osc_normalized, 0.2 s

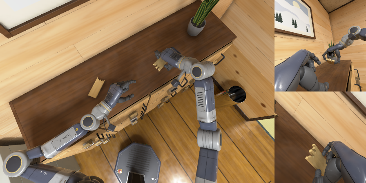R 703 38 1364, 22 24 -95, 52 79 32, 26, tips 16 19 106, 17 75 107, 6 45 63, -10 43 56, -22 42 50. L 527 147 1385, 57 -64 -52, -69 -3 -73, 38, tips 15 -10 124, 15 -83 125, 6 -43 74, -10 -40 66, -21 -40 59. Camera 326 88 2035, 28 5 -96, 21 -98 1

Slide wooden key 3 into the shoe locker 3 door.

[-0.056, 0.034, 0.055, 0.217, 0.091, 0.027, 0.78, 0.000, 0.000, 0.000, 0.000, 0.000, 0.000, 0.000, 0.000, 0.000, 0.000, 0.000, 0.000, 0.000, 0.000, 0.000, 0.079, 0.067, 0.076, -0.157, 0.044, -0.173, 0.21, 0.000, 0.000, 0.000, 0.000, 0.000, 0.000, 0.000, 0.000, 0.000, 0.000, 0.000, 0.000, 0.000, 0.000, 0.000]
